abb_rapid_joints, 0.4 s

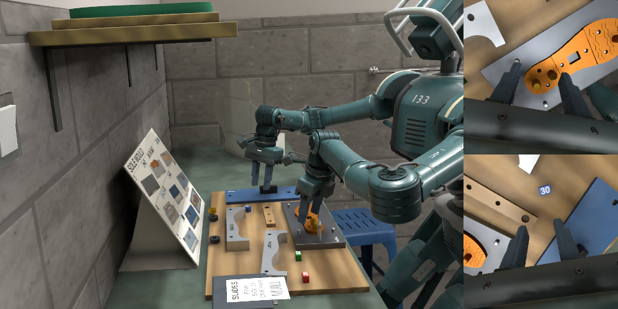R joints 69 36 -65 99 -111 100 11, 498 -159 97, 13 1 -99, 70 -71 9, 35. L joints 75 36 -82 120 -107 81 40, 392 49 80, 14 -24 -96, -68 -72 8, 52. Torso joints 342. Base. Camera 600 1147 547, -1 -97 -26, -100 3 -5
T_ROB_R: MoveAbsJ [68.9,36.2,-64.6,99.3,-111.3,99.8,10.9], vmax, fine, tool0;
T_ROB_R: g_MoveTo 35.1;
T_ROB_L: MoveAbsJ [75.2,35.8,-81.5,120.0,-107.0,80.5,40.2], vmax, fine, tool0;
T_ROB_L: g_MoveTo 52.1;
Set_torso [342.5];
Set_base [0.0,0.0,0.0];

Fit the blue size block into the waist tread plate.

T_ROB_R: MoveAbsJ [70.1,28.6,-66.8,83.2,-110.6,99.0,2.9], vmax, fine, tool0;
T_ROB_L: MoveAbsJ [76.9,36.7,-78.9,112.3,-101.5,86.0,70.4], vmax, fine, tool0;
Set_base [-0.3,-0.1,0.0];
